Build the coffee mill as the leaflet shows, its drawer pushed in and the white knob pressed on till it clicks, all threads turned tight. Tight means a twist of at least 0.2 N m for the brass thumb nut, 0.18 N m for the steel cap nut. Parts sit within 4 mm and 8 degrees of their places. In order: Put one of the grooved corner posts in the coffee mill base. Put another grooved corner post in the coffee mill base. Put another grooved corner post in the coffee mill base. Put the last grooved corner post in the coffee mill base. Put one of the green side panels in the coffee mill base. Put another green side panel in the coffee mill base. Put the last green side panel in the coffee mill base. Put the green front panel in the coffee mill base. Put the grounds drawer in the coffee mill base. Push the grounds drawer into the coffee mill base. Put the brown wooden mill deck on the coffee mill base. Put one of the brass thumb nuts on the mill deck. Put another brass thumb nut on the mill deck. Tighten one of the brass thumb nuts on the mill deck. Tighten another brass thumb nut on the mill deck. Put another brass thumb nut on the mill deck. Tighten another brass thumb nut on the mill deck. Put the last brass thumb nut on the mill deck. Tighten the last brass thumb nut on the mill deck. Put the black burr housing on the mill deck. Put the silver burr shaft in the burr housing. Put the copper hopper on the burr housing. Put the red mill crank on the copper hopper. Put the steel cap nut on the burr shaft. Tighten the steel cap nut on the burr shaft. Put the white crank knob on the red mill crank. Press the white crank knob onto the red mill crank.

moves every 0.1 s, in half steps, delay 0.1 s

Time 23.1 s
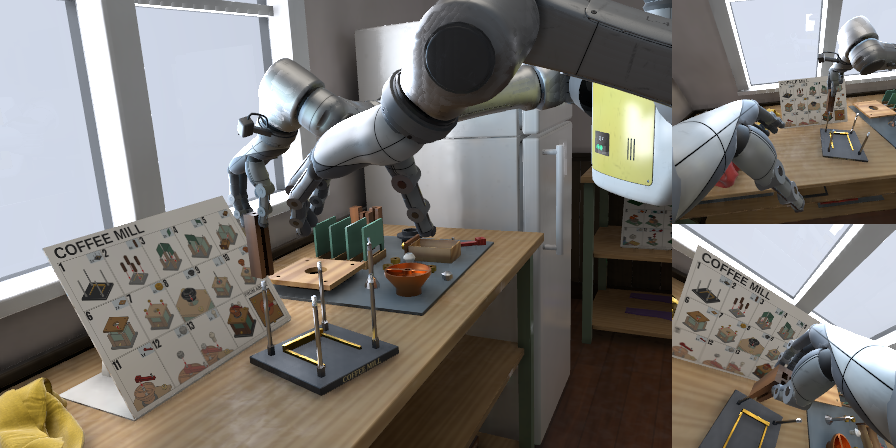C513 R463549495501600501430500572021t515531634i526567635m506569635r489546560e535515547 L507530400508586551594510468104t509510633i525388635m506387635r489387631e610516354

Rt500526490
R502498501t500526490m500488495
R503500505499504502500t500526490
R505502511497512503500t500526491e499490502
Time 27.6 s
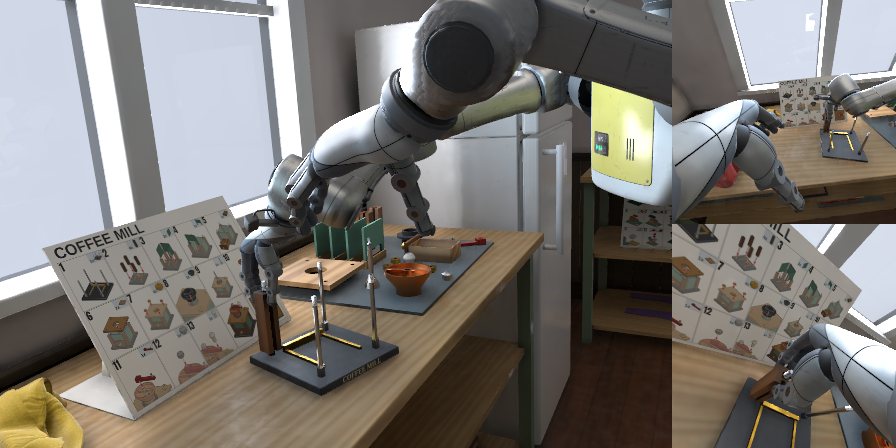C513 R463584496499600501437499578021t515531633i526567635m507569635r489546560e536522546 L507530400508586551594510468104t509510633i525388635m506387635r489387631e610516354

R503510503t501526491
R503506503t501526491
Rt501526491
Rt501526491
Rt501526491
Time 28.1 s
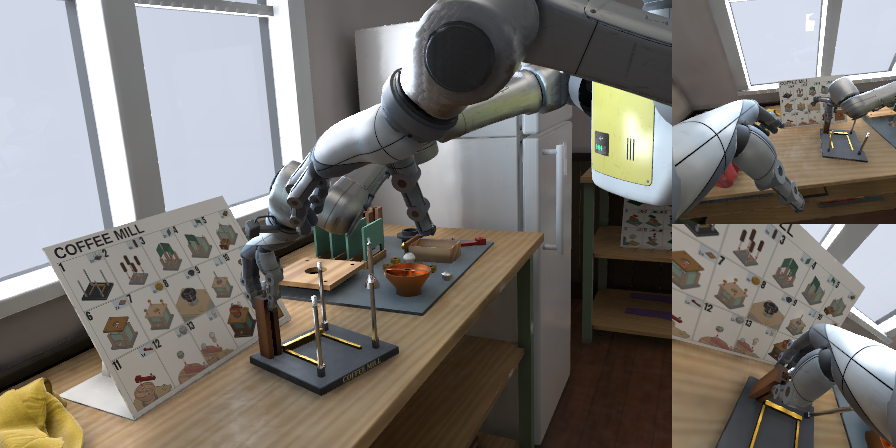C513 R463586496499600501437499578021t515531633i526567635m507569635r489546560e537524546 L507530400508586551594510468104t509510633i525388635m506387635r489387631e610516354

Rt501520494i498490497m499491497
Rt500507498i499497499m500497499
Rt500499500i500501500m500501500
hold
Ri500501500m500501500
Rt500500499m500501500
Rt500498500i500503500m500503500
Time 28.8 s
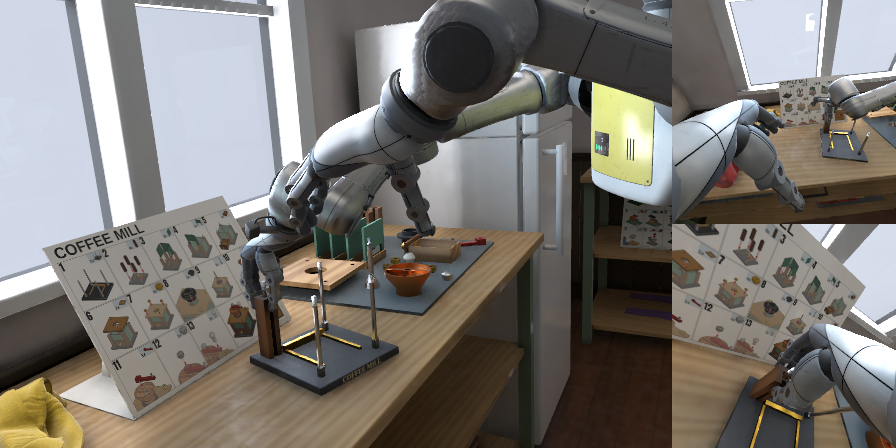C513 R463586496499600501437499578025t515528634i526569635m507571635r489546560e537524546 L507530400508586551594510468104t509510633i525388635m506387635r489387631e610516354

Rt499494500i500509500m500507500r500499503
Rt499493501r500499506
Rt499496501r500499506
Rt500500501r500499506
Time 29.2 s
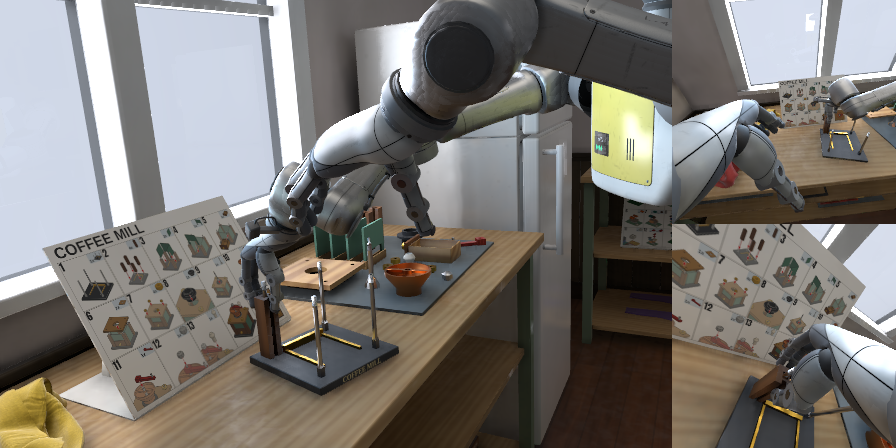C513 R463586496499600501437499578037t514523634i526577636m507577635r489545563e537524546 L507530400508586551594510468104t509510633i525388635m506387635r489387631e610516354

Rr500499505
Rt500501500i499500500
hold
R503492503r500500501e500492494
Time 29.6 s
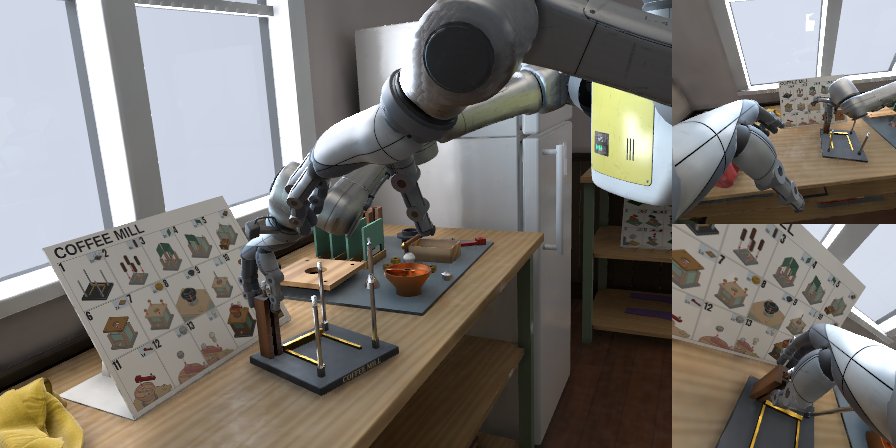C513 R463586496499600501437499578039t514523635i526578636m507578635r489544570e537524546 L507530400508586551594510468104t509510633i525388635m506387635r489387631e610516354

R503470503e494480493
R503446505e492470502
R508424514500502500500e490464517
R513416532500506500500e489460536
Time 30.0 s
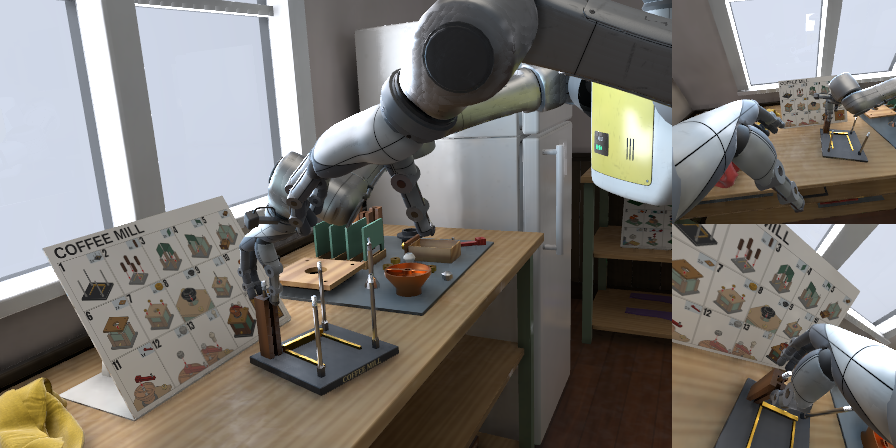C513 R463581497499600501437499578039t514523634i525578636m507578635r489544571e535520547 L507530400508586551594510468104t509510633i525388635m506387635r489387631e610516354

R524442566499512498500e489476565
R532476595499518498500e491484588
R536498608499520498500e496470599
R537502612499520498500e496448592
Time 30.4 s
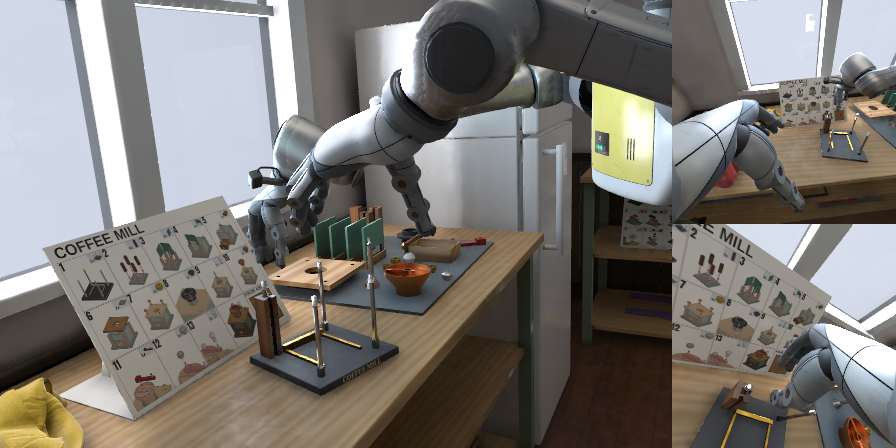C513 R468569509498600500444499583039t514523634i525578636m507578635r489544571e533514562 L507530400508586551594510468104t509510633i525388635m506387635r489387631e610516354

R538502610501522498500e505434586
R540504609501522498500e509450580
R540504609499522498500e517474585
R538506610499520498500e521486584
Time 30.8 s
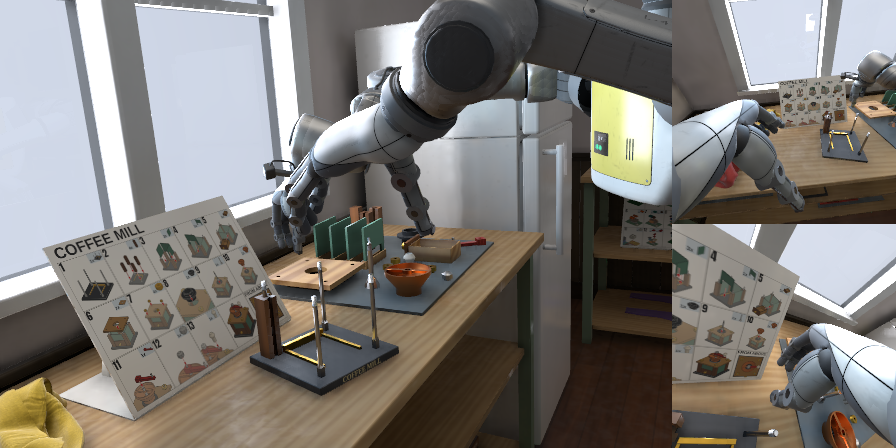C513 R475570532498600500457499590039t514523634i525578636m507578635r489544571e534503583 L507530400508586551594510468104t509510633i525388635m506387635r489387631e610516354

R537504612501520498500e524472574
R539506612501522498500e528472573
R538504610499522498500e530484573
R537506608499522498500e534498572
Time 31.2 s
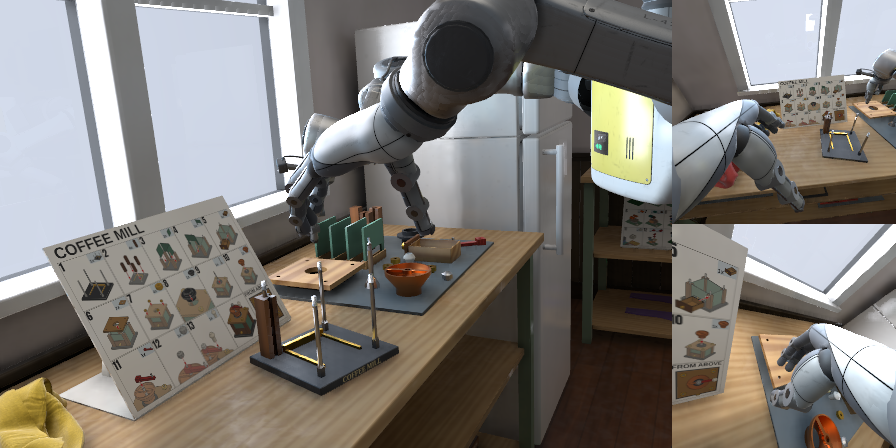C513 R483571555498600500470499596039t514523634i525578636m507578635r489544571e539497602 L507530400508586551594510468104t509510633i525388635m506387635r489387631e610516354

R538504610499520498500e537494569
R540508611501520498500
R537504608501520498500
R536504608499520498500
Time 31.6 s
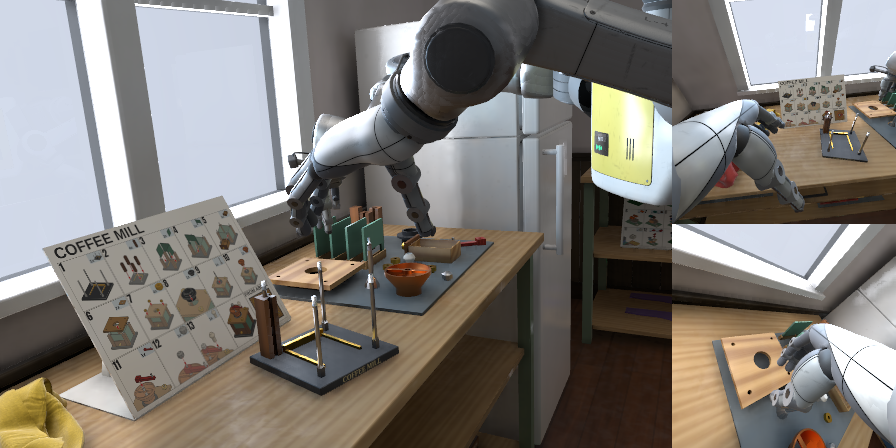C513 R491572578499600500485500599039t514523634i525578636m507578635r489544571e548496618 L507530400508586551594510468104t509510633i525388635m506387635r489387631e610516354

R537504608500520500500
R537504608500522500500e550488553
R537504606500520500500
R535502607500520500500
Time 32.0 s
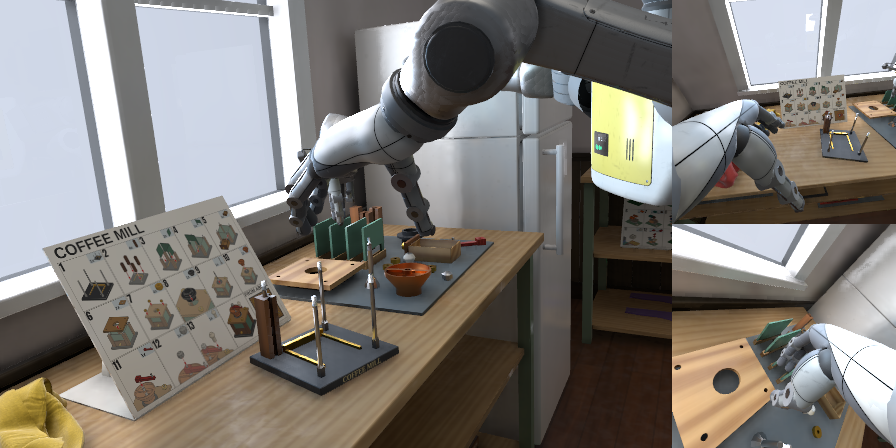C513 R498573601500600500501500600039t514523634i525578636m507578635r489544571e560494633 L507530400508586551594510468104t509510633i525388635m506387635r489387631e610516354

R537504608502520499500
R537504608502520499500
R537504606500520500500e549492534
R537502606500520500500e545490529
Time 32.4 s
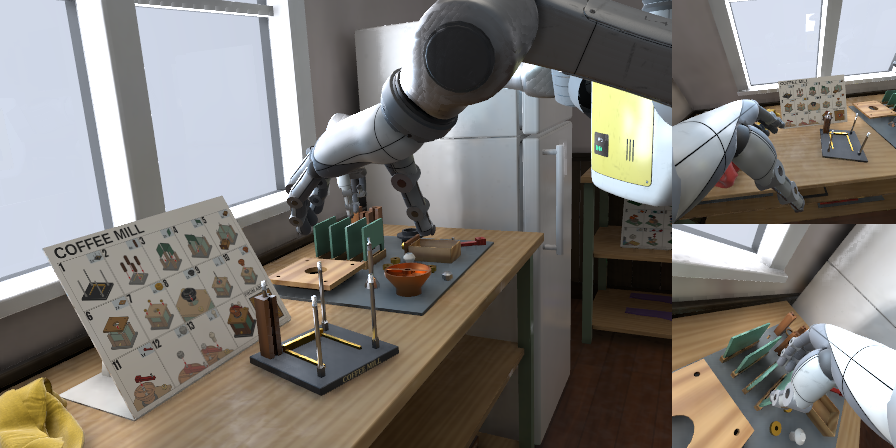C513 R506574624500600500515500599039t514523634i525578636m507578635r489544571e572493643 L507530400508586551594510468104t509510633i525388635m506387635r489387631e610517354

R537504606500520500500
R537504606500520500500
R537504606502520499500
R537504606502520499500
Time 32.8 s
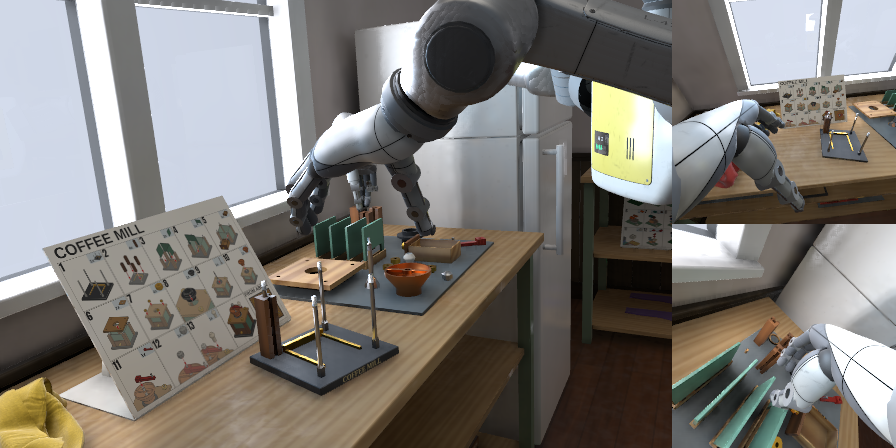C513 R513575647500600499530501595039t514523634i525578636m507578635r489544571e584491650 L507530401508586551594510468104t509510633i525388635m506387635r489387631e610516354

R536504604500520500500
R535502600501520502500
R531506583502516501500
R523512560502510499500
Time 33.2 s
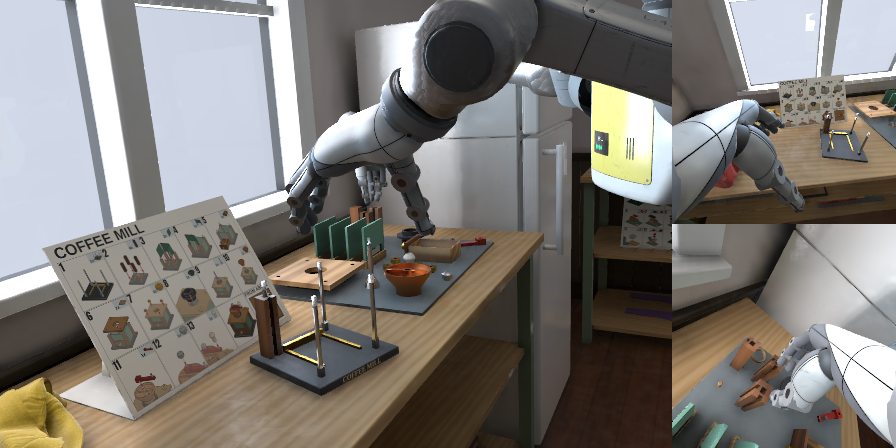C513 R521577670500600499544501590039t514523634i525578636m507578635r489544571e591490653 L507530401508586551594510468104t509510633i525388635m506387635r489387631e610516354

R513508532500506500500
hold
hold
hold
